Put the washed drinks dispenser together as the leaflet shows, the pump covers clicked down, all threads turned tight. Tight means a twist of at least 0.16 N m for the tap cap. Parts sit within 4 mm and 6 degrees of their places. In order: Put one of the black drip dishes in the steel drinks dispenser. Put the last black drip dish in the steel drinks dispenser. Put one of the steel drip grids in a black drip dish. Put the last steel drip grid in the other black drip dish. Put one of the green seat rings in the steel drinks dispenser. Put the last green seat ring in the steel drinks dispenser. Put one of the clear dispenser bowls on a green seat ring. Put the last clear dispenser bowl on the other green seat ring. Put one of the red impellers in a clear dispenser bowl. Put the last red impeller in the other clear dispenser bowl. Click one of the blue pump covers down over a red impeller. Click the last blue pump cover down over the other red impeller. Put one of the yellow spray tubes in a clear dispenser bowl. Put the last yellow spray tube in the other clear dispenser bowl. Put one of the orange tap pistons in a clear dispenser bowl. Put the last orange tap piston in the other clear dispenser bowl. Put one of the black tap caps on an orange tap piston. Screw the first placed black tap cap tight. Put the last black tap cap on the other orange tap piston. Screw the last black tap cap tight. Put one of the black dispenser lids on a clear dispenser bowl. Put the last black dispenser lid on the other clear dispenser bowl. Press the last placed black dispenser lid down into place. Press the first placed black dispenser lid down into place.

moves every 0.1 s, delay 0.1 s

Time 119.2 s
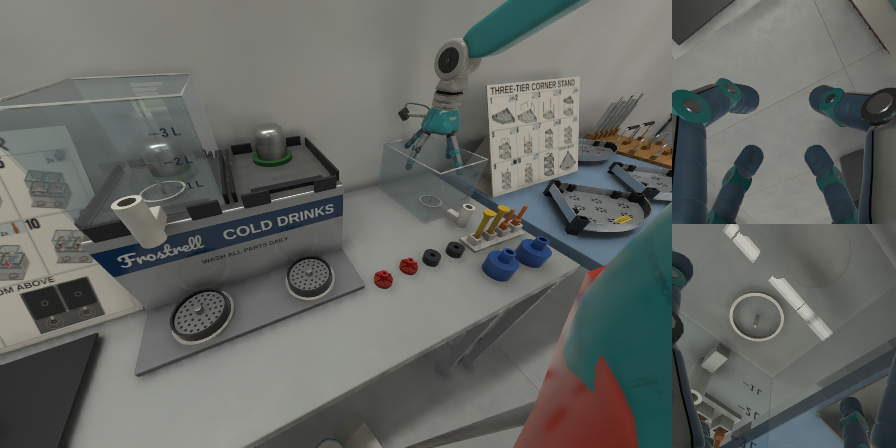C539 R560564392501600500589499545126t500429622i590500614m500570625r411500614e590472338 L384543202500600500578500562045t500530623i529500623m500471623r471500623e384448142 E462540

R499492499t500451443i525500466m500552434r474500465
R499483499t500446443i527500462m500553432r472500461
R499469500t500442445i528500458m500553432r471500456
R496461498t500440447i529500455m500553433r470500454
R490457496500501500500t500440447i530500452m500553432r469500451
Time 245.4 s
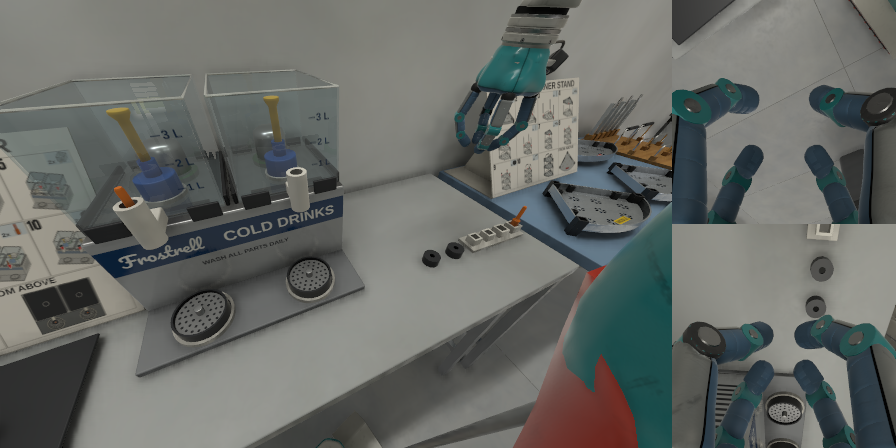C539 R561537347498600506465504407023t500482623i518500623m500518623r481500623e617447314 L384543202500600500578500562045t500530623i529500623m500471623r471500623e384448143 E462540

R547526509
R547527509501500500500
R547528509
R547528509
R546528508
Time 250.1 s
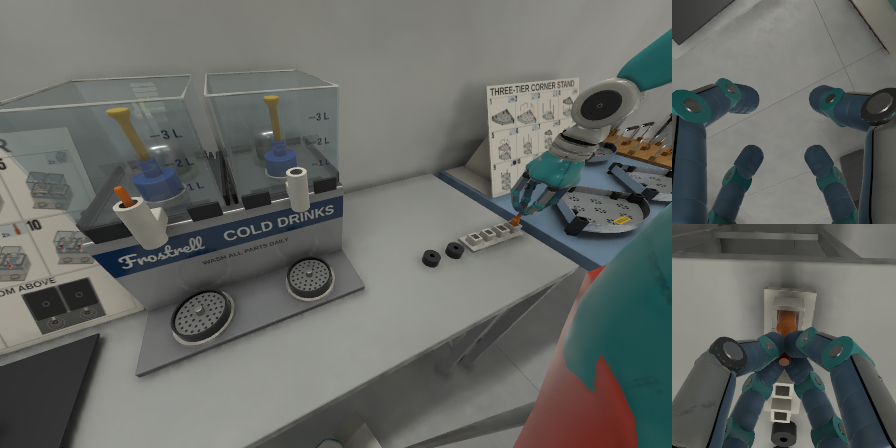C539 R603575354497600506464505407003t500492624i508500624m500509624r492500623e618459316 L384543202500600500578500562045t500530623i529500623m500471623r471500623e384448143 E462540

R499480500i487500493m500485492r511500494
R493473498t500510495
R484469497
R473467495t500510494m500484491
R464465494i486500492r511500493
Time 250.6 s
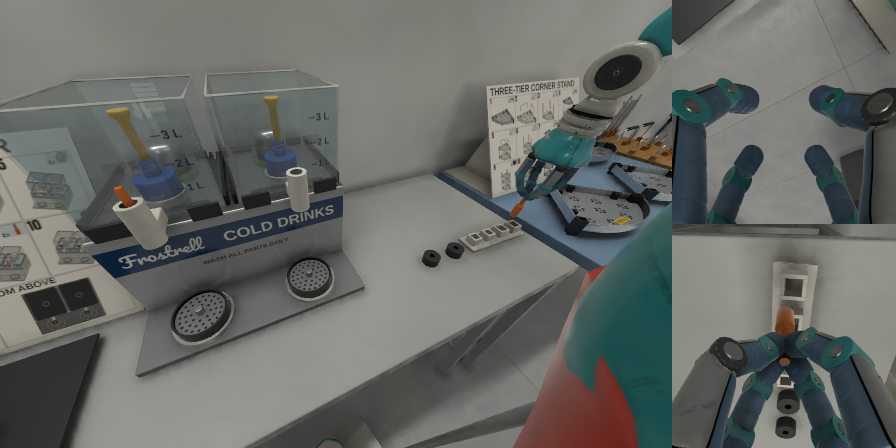C539 R598563353498600506464505407003t500492624i508500624m500509624r492500623e619451313 L384543202500600500578500562045t500530623i529500623m500471623r471500623e384448143 E462540

R460465493500500501500r512500493
R459466492
R458467492m500483490
R458468492
R457469492
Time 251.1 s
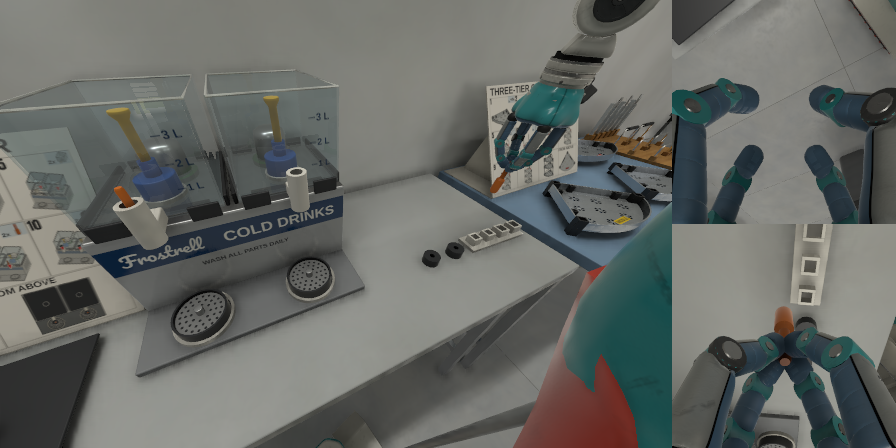C539 R577545349497600507464505407003t500492624i508500624m500508624r492500622e618443309 L384543202500600500578500562045t500530623i529500623m500471623r471500623e384448143 E462540

R457470491
R457471491
R456471490
R455473489
R455475488
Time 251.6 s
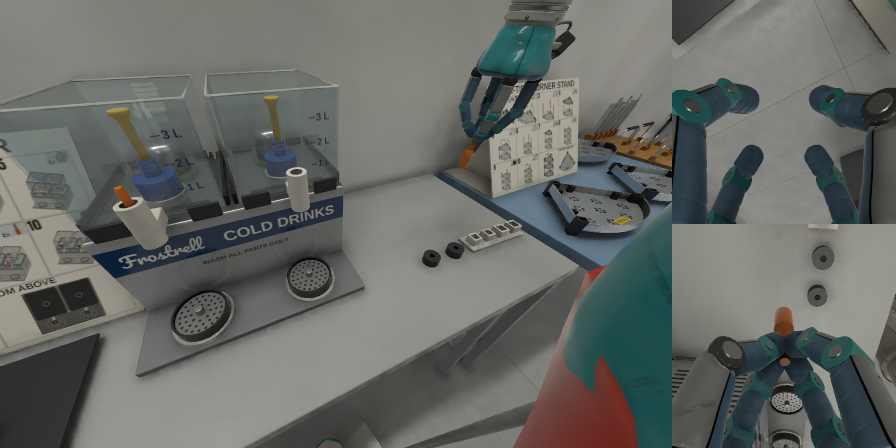C539 R553529344497600507464505407003t500492624i508500624m500508624r492500622e617446313 L384543202500600500578500562045t500530623i529500623m500471623r471500623e384448143 E462540

R454478486e479519529
R453481485
R452483483
R452486481
R452488481
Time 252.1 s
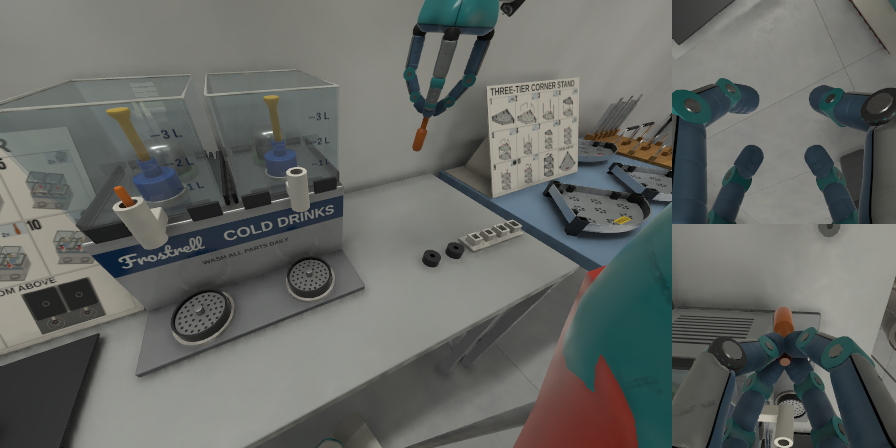C539 R525518335497600507464505407003t500492624i508500624m500508624r492500622e599459332 L384543202500600500578500562045t500530623i529500623m500471623r471500623e384448142 E462540

R452490480
R452491479
R452492479e442507518
R452494479
R454495479
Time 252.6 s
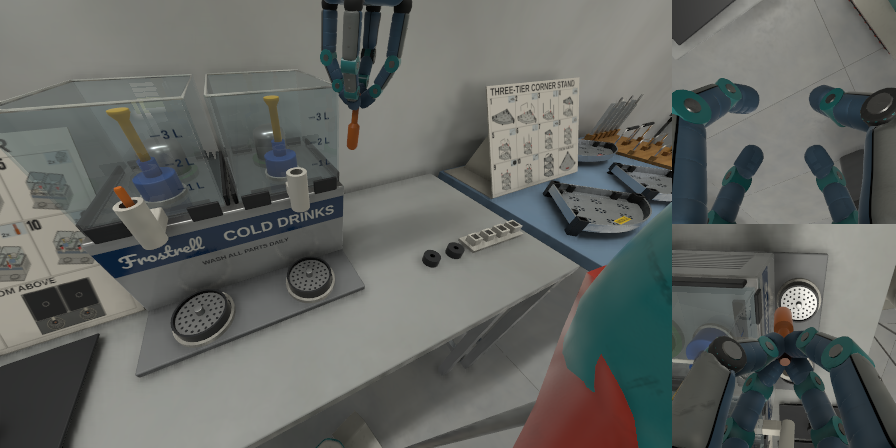C539 R502514325497600507464505407003t500492624i508500624m500508624r492500622e576465343 L384543202500600500578500562045t500530623i529500623m500471623r471500623e384449142 E462540

R461497481
R471499486
R484505492
R494509496
R500507499
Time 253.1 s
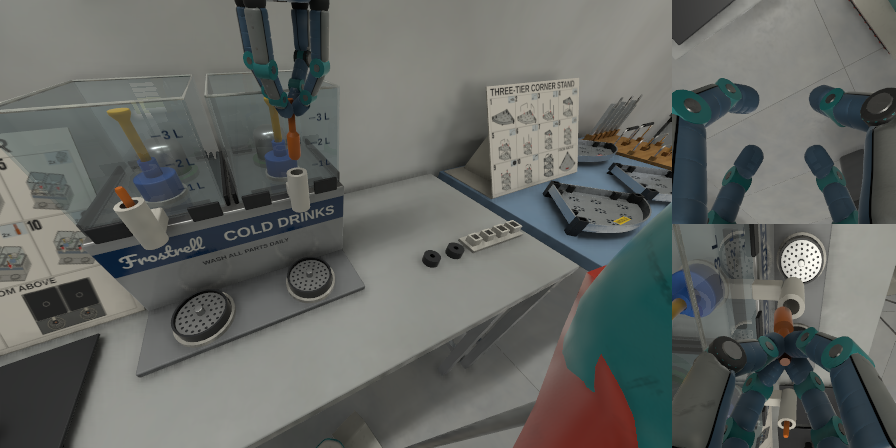C539 R486515318497600507464505407003t500492624i508500624m500508624r492500622e554467345 L384543202500600500578500562045t500530623i529500623m500471623r471500623e384448143 E462540

R501502500
hold
hold
hold
hold
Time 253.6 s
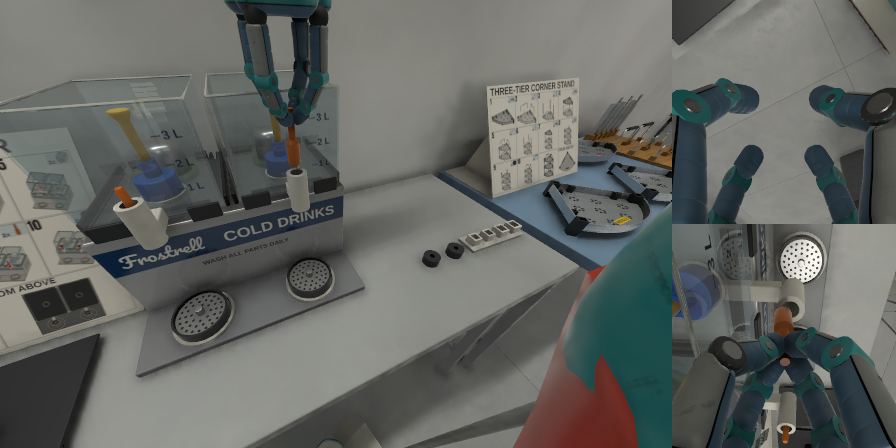C539 R486517318497600507464505407003t500492624i508500624m500508624r492500622e553469345 L384543202500600500578500562045t500530623i529500623m500471623r471500623e384448143 E462540

R501499499
hold
hold
hold
R500499500497500498500i485500491m501483490r511500494
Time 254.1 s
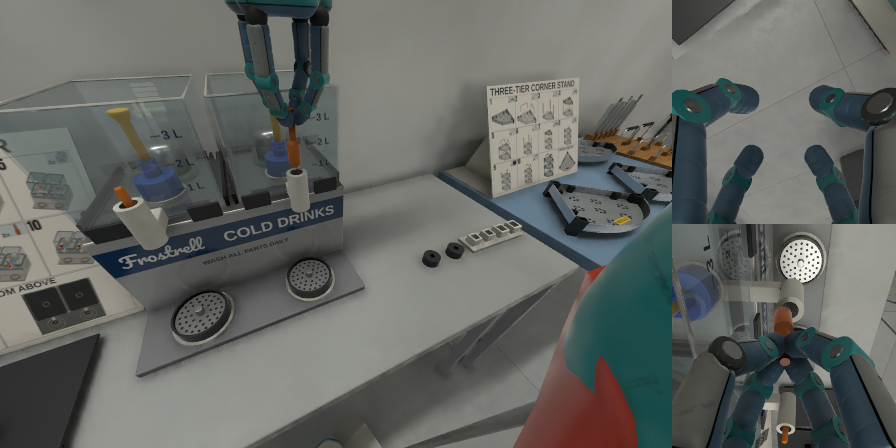C539 R486517318497600507464505407003t500492624i508500624m500508624r492500622e553469345 L384543202500600500578500562045t500530623i529500623m500471623r471500623e384448143 E462540

R500500500495500497500m501483490
R499501500494500497500m501483490
R500501500495500497500m501483490
R500500500497500498500m501483490
R500499499m501483490
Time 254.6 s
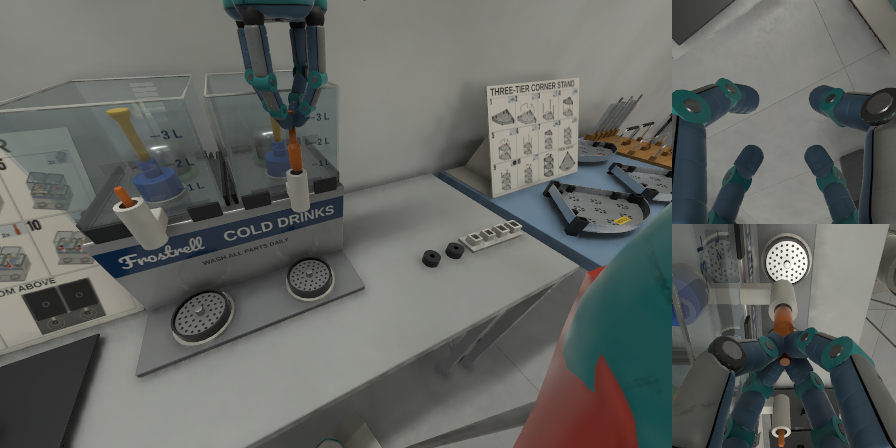C539 R486518318502600498464499407003t500492624i508500623m500508624r492500623e553470345 L384543202500600500578500562045t500530623i529500623m500471623r471500623e384448143 E462540

Rm501483490
Rm501483490
Rm501483490
R500501500m501483490
R500503500m501483490
